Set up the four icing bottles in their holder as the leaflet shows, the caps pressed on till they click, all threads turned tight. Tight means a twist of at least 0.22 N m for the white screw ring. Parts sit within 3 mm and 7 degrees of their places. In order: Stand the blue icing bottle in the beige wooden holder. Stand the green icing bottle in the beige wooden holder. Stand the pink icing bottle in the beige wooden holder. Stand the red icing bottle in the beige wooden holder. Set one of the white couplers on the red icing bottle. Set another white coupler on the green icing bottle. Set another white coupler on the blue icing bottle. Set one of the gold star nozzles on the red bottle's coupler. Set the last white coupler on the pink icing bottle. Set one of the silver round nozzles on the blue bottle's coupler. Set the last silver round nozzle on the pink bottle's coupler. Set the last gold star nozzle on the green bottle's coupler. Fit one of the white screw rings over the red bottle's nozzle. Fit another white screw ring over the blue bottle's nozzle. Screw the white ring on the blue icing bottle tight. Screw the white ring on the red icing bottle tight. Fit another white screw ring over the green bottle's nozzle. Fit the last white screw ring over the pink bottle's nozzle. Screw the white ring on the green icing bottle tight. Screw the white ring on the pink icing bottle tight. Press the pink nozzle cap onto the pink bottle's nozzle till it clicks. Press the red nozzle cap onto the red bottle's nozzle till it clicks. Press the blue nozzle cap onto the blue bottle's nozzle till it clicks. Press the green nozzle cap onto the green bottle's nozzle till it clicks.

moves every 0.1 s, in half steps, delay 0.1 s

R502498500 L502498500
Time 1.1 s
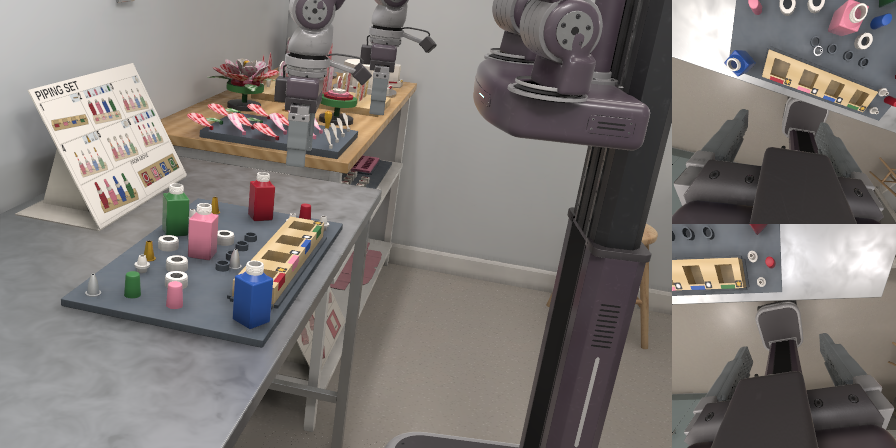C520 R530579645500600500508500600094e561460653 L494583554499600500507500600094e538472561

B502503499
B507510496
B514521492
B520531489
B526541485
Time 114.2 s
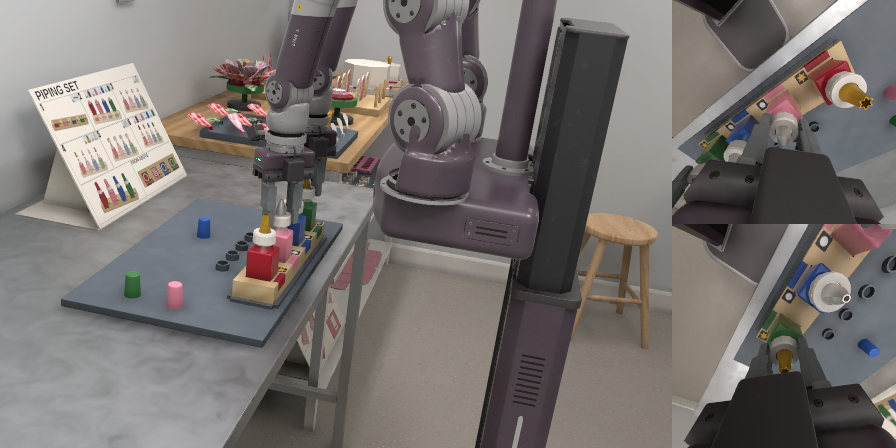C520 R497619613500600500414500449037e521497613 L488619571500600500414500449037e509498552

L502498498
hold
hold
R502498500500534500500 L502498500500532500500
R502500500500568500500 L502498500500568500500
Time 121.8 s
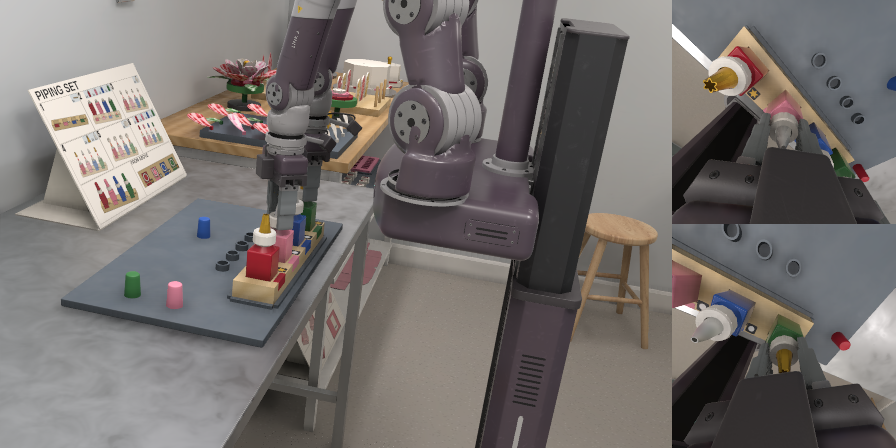C520 R497620613500600500467500594037e520497613 L488620571500600500466500594037e508499553

R500500500500610500500 L502500498502612498500
R500500500502612500500 L502498498502612498500
R502500500502612500500 L502498500500612500500
R502500500502612502500 L502500500500610500500
R502500500500612502500 L502500500500610498500
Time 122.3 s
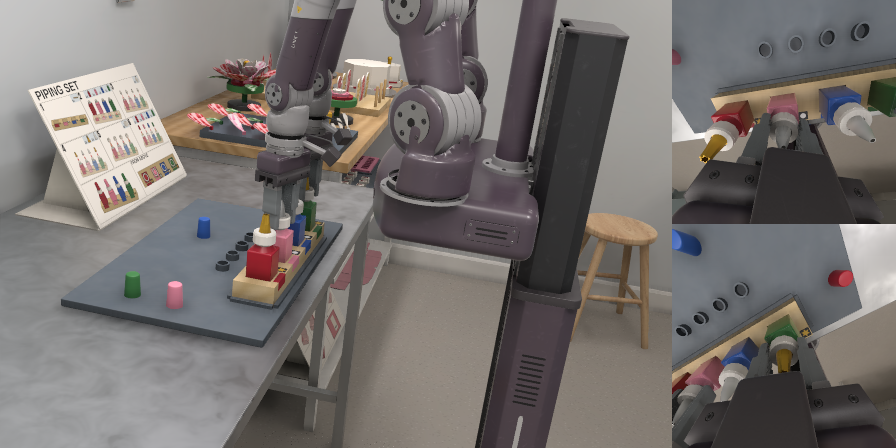C520 R497620613500600500562500578037e520497613 L488620571500600500562500578037e508499553

R502500500500612500500 L502498500500614498500
R502500500500612500500 L504500498500614498500
R502500500500612500500 L504500498502612500500
R502500500500612500500 L504500498502612500500
R502500500500612500500e506504500 L502500500500610498500e498500502
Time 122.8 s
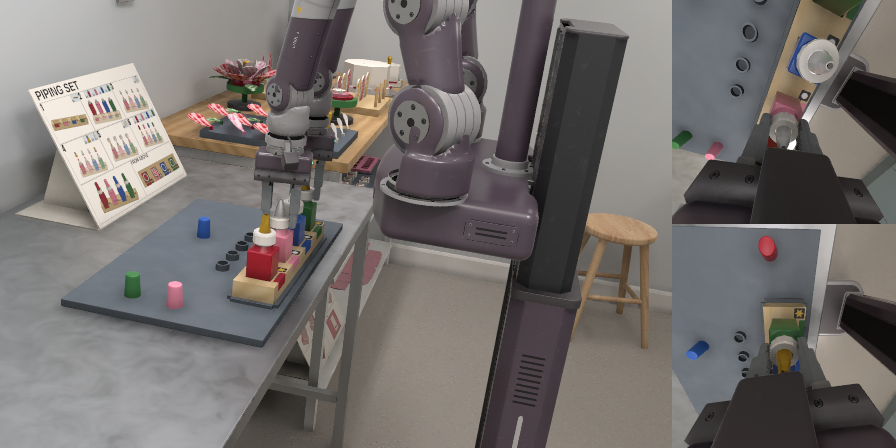C520 R497620613500600499599500487037e520497613 L488620571499600501599501487037e508499553

R502500500502606500500 L502500500498606498500
R502500500500582500500 L504500498500582498500
R502500500500554500500 L504500498500554500500
R502500500500530500500 L502498500498528500500
L502498500498512500500
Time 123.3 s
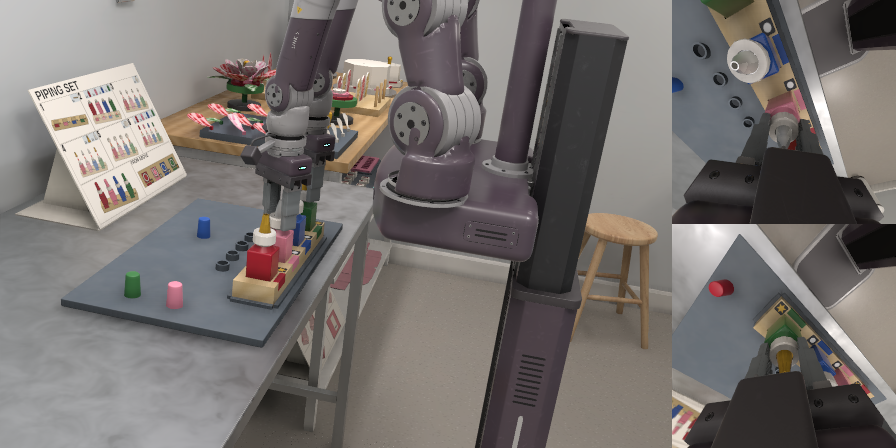C520 R497620613500600500567500425038e521497613 L488620571499600500567501426038e508499553

hold
hold
R500498500500502500516 L502498500500502498516
L502496498
R502496500
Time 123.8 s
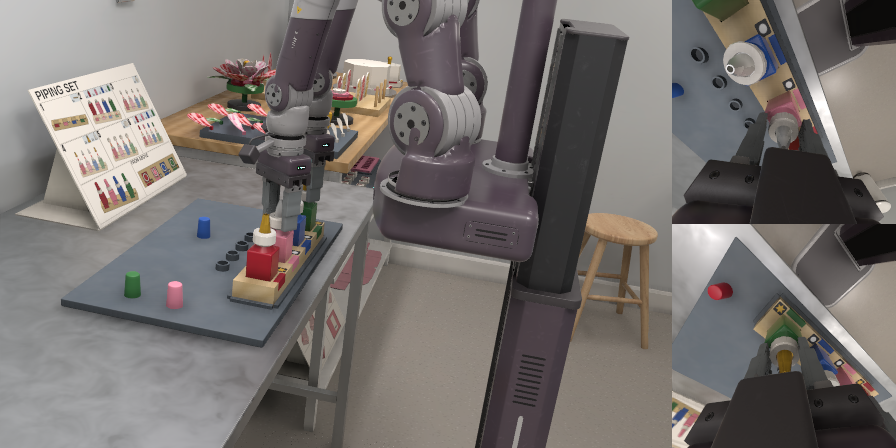C520 R497620613500600500565500424052e520497613 L488620571500600500565500424053e508499553

R504492500 L502492500
R502478500 L502478500
R502460500500500500489 L500458498500496502489
R502432500500490500500 L494434492500482500500
R502416502500474500500 L485420481500462500500
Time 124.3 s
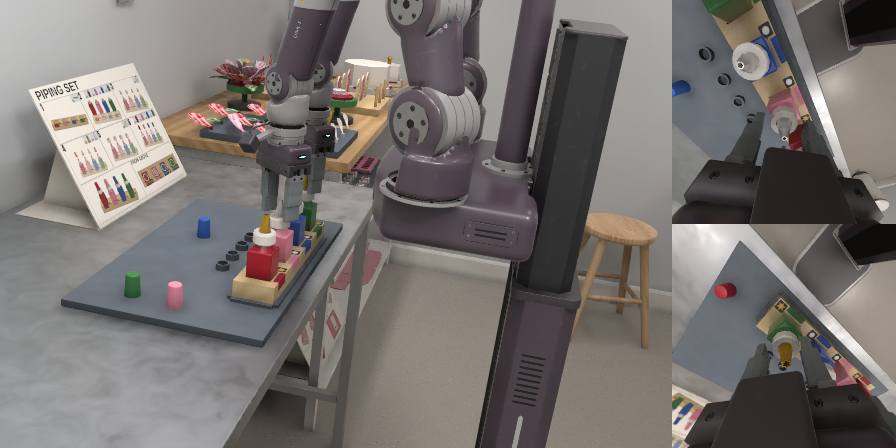C520 R497614613500600500565500424042e524494613 L487614571500600500567500426042e511496550

R503436514500444500500 L462442460500434500500
R500470526500418500500 L440474436500412500500
R500510538502406498500 L424502423498402500500
R499534546502404498500 L419514419498400500500
R503550550500404500500 L419518417498400500500
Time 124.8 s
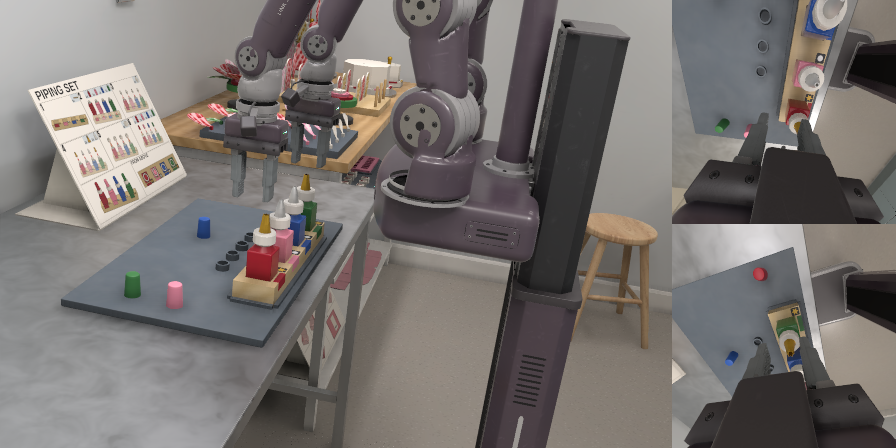C520 R498606620500600500597500477042e533488615 L474605557500600501599500485042e511491539

R503554550500404500500 L419516417498400500500
R505556552500404500500 L421518417498400502500
R505554552502404502500 L426526422496400502500
R505554552502406502500 L445548439496400500500
R503554552502406500500 L462570458498402502500
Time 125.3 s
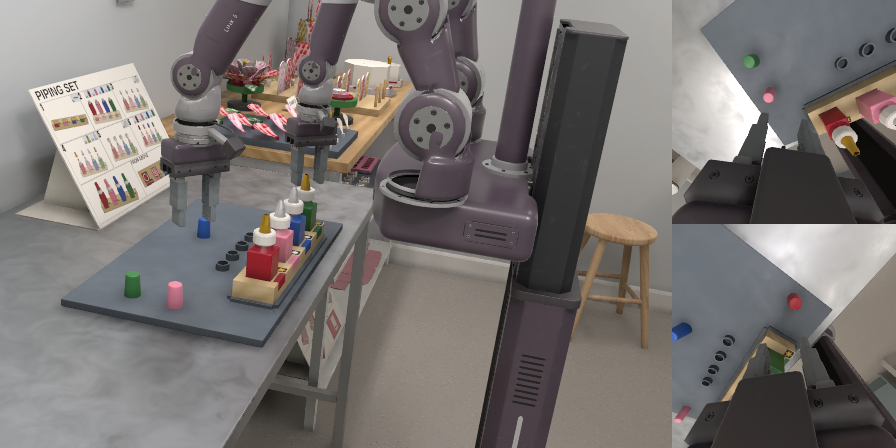C520 R498620633500600499580500560042e522497625 L454611536501600501573499568042e496497530

R503550548500414500500 L481584479498418502500
R504544540500426502500 L494584492498438502500
R504532530502446502500 L502568496498462502500
R505520520502464500500 L502544498500478502500
R504508508502482500500 L504522498
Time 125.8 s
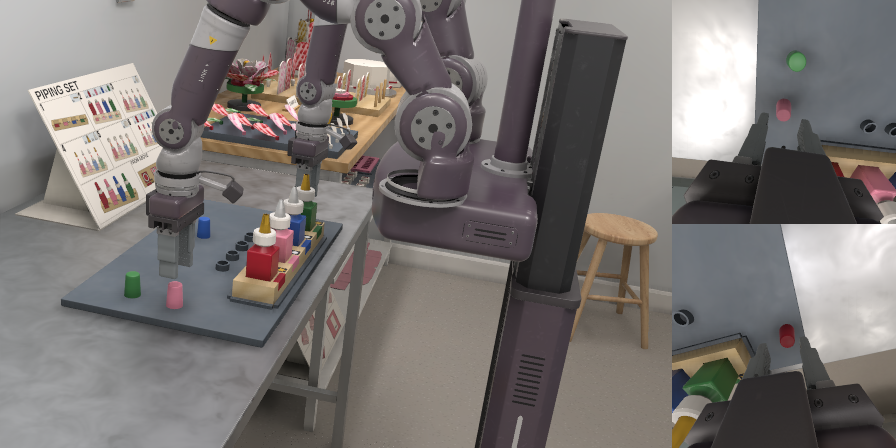C520 R498631644500600499528500596042e516507635 L450630532500600500525500597042e483511528

hold
hold
R502498500500500500500
hold
hold
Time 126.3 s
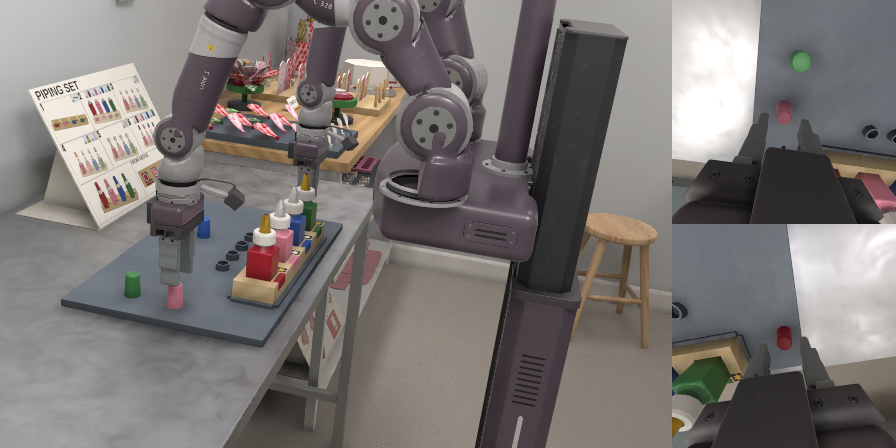C520 R498632644500600500523500597042e515508636 L450632532500600500522500598042e482513528

hold
hold
R502516500e479514511 L500516500
R502532500e473528512 L500532500e484512503
R500538500 L500540500
R502534498 L502536500
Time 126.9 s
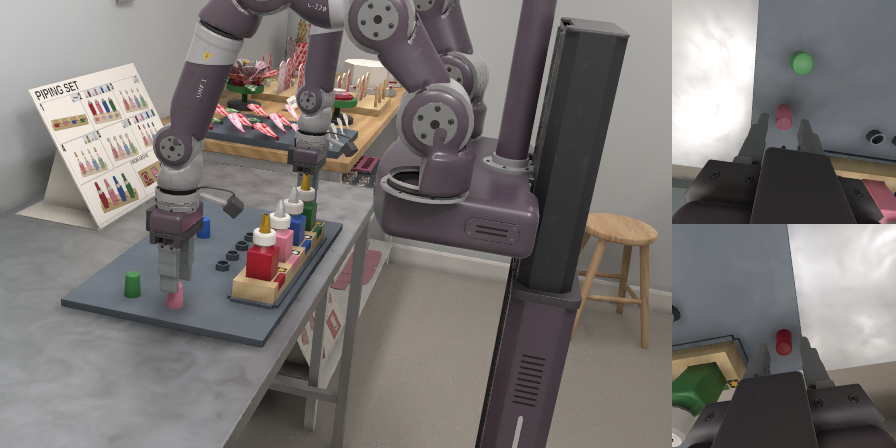C520 R498637645500600500523500597042e512510638 L450636532500600500522500597042e480515529

R504522498 L504522498
R502512498500500502471 L504510498500500500471
hold
R502498500500500500500 L500498500
hold
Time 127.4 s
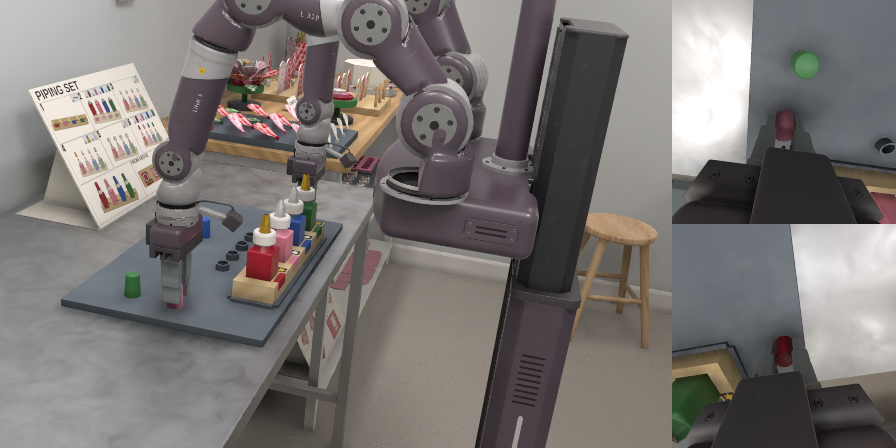C520 R498641644500600500523500597024e509515639 L450641532501600500522500597023e477520529

hold
hold
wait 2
R500476500 L502488498
R500448500 L504474496
R502418498 L508460492
